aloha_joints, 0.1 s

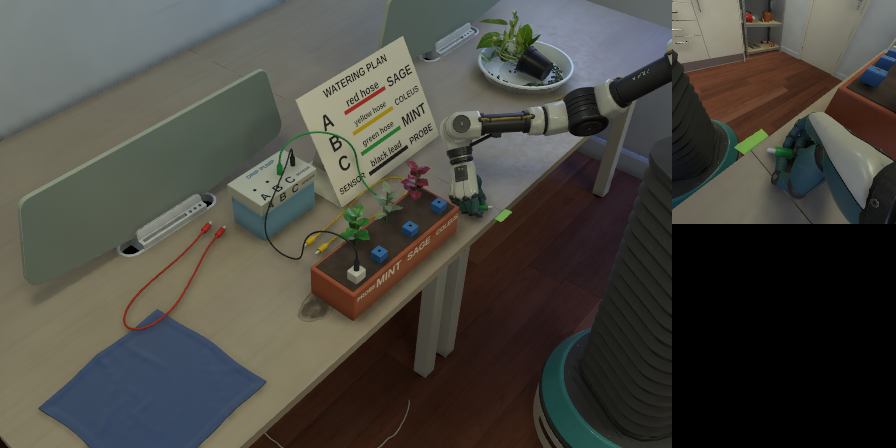R joints 29 28 58 68 -98 -61, 424 -323 -4, -38 25 -89, 53 85 0, 5, tips 18 31 106, 18 60 108, 6 43 74, -10 40 66, -21 39 59. Torso joints 353. Base. Camera 1204 969 1296, -21 -71 -68, -96 29 0
[0.499, 0.482, 1.015, 1.191, -1.704, -1.057, 0.06, 0.018, 0.031, 0.106, 0.018, 0.060, 0.108, 0.006, 0.043, 0.074, -0.010, 0.040, 0.066, -0.021, 0.039, 0.059, 0.353, 0.000, 0.000, 0.000]

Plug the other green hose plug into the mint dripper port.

[0.500, 0.479, 1.003, 1.188, -1.701, -1.064, 0.04, 0.017, 0.031, 0.106, 0.018, 0.059, 0.108, 0.006, 0.044, 0.074, -0.010, 0.041, 0.066, -0.021, 0.039, 0.059, 0.353, 0.000, 0.000, 0.000]
